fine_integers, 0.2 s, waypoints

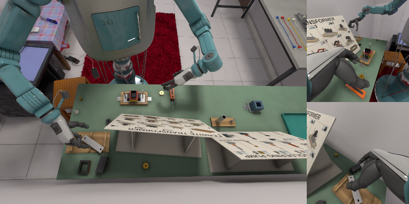R 517 -267 935, 14 48 -87, 99 -8 11, 48, tips 15 4 125, 15 89 125, 6 43 75. L 371 173 922, -50 -29 -82, -50 86 0, 72, tips 15 -3 125, 23 -90 126, 6 -90 126. Base. Camera 723 -90 1558, -38 20 -90, 36 93 6
51654,-26723,93509,-20360,-19319,-6479,4787,1530,358,12470,1503,8941,12542,619,4350,7477,37101,17281,92231,6636,-24531,2079,7171,1501,-344,12453,2342,-9004,12556,623,-9027,12551,0,0,0

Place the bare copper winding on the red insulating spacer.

55757,-29595,90194,-21656,-17962,-6175,4823,1521,327,12467,1506,8961,12541,620,4351,7489,37109,17287,92220,6633,-24525,2084,7197,1502,-373,12455,2343,-9021,12555,623,-9043,12553,-2,-5,1
